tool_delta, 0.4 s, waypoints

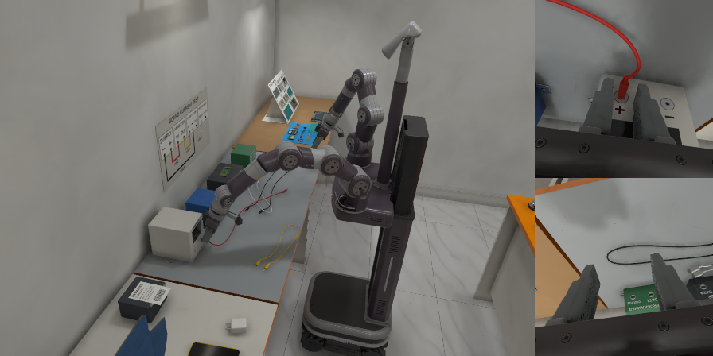R 268 909 1924, -41 90 11, -25 0 -97, 60. L -222 1006 1261, -35 93 9, -25 0 -97, 26. Base. Camera 1869, 1 50 87, 100 -2 0

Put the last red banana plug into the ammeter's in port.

R501500499500501500500 L523439459510501526500 B500500500
